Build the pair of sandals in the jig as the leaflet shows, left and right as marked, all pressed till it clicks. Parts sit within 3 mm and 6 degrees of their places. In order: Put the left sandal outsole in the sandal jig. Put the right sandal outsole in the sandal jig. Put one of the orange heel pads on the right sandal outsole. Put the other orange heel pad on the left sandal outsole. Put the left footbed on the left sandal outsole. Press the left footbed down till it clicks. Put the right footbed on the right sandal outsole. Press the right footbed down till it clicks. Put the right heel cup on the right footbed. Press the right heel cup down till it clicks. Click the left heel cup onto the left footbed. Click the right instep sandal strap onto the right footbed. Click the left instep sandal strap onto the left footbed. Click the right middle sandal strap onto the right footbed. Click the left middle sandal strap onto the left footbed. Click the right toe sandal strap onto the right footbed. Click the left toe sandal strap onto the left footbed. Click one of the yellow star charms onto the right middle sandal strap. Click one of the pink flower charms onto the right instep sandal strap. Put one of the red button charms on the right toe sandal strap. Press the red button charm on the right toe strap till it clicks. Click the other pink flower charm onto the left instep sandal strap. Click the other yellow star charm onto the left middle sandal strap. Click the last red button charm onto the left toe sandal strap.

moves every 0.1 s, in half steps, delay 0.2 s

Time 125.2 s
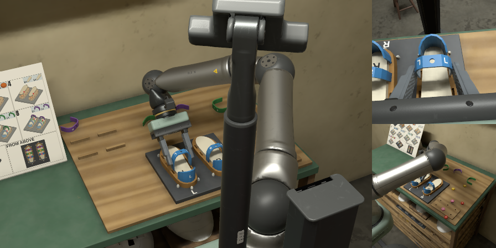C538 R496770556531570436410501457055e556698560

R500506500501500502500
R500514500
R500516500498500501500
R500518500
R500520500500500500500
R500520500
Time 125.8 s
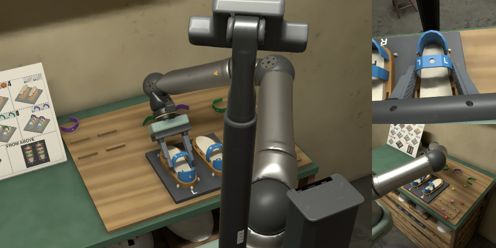C538 R496773556531570436410500457055e556700560

R500520500
R500524500
hold
hold
R500514500
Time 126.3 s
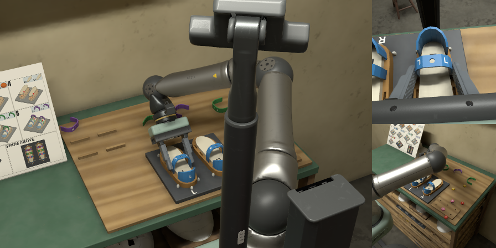C538 R496774556531569435410500457055e555702561

R500508500
R500500500
R500492500
hold
R500494500
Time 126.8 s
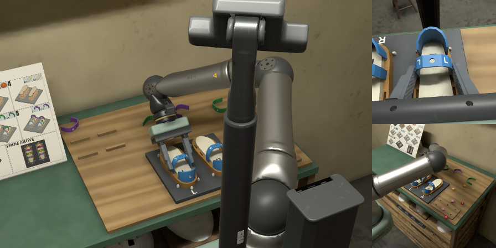C538 R496774556531570436410500457055e556701560

hold
hold
R500504500
R500508500497502499500
R500506500
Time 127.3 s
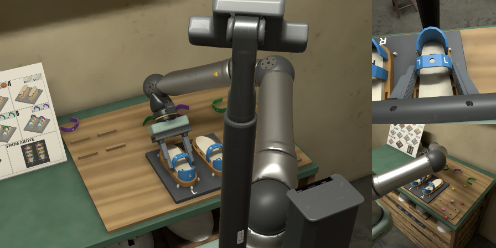C538 R496773556531570436410500457055e556700560

R500502500500500500518
hold
hold
hold
hold
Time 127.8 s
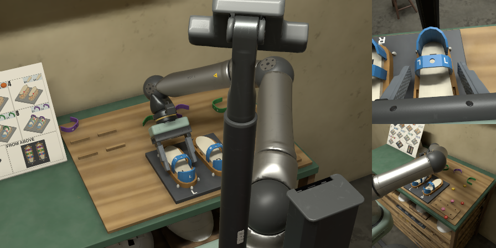C538 R496774556530570435410500457073e556701560

hold
R500472500
R501444502
R504440511505506502500
R508454525512514504500
R515474550527526509500
R521492571539540513500
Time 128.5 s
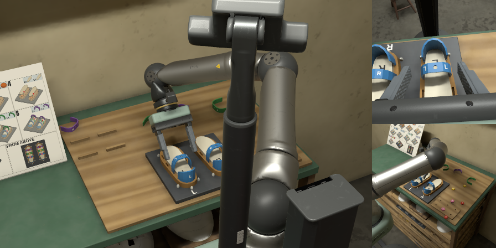C538 R497763559526573437408500462073e559693557

R527500586547548510500
R530502594553550505500
R529500596556552502500
R531500597557552497500
R529500598554552490500
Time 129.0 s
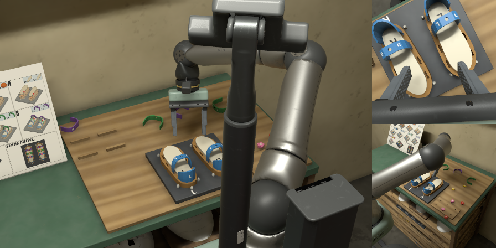C538 R503762582499596471400500505073e574680547

R529500596554552485500
R529500596552552480500
R529500598550552474500
R528500599548552469500
R529502596545552466500
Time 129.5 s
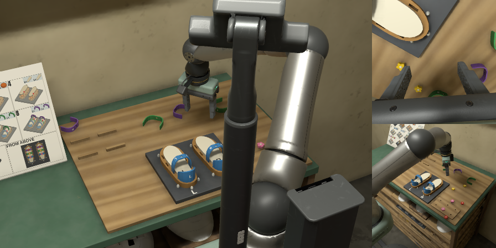C538 R511762609512597519415500552073e565668542

R529508596541552461500
R527518592535548458500
R520532574527538464500
R513542551519528471500
R508538527511516483500
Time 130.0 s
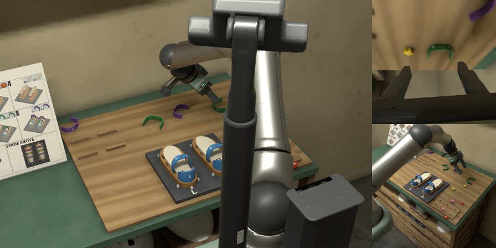C538 R519767634557575534448500586073e540679552

R502526510503506492500
R502512499
hold
hold
hold
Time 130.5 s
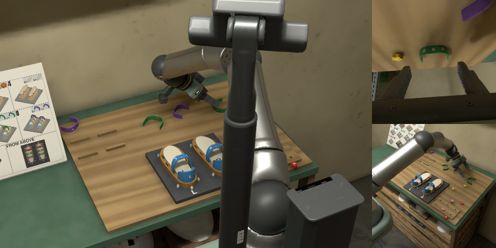C538 R519772637562571534453500588073e534687556

R513516510500500500504
R528530517
R530534516
R526530511
R524526512
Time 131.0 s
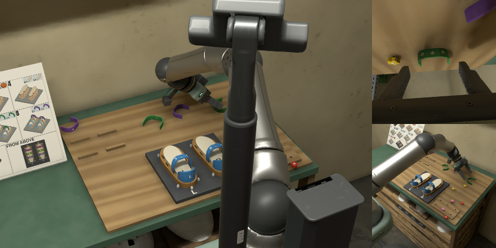C538 R524776639562571534453500588077e535691557

R521524511
R514518508
R508510505500498500500
hold
R503502501500500500460
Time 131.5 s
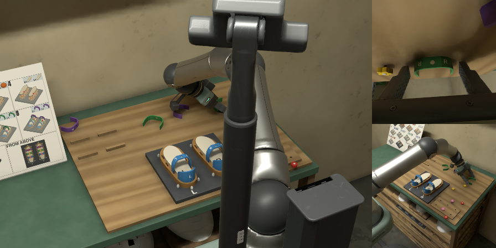C538 R528782642562571534452500588077e537694559

R500500500500500500460
R500500500500500500460
R500500500500500500490
R500500500500500500490
R500500500500500500490
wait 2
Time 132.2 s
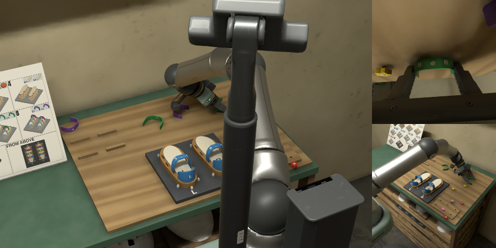C538 R529782642562571534452500588060e537694559

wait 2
R500474500
R499450498
R498444488496494506500e526458484
R496456478491486514500
R494470457482472526500
R488484436473458536500
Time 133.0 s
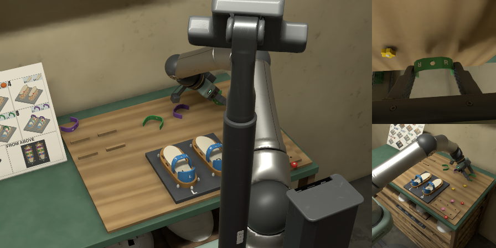C538 R528772640557575535448500585060e542685555

R485488422466450539500
R483488417458446540500
R483490417452444538500
R483490417450444532500
R483490417446446527500
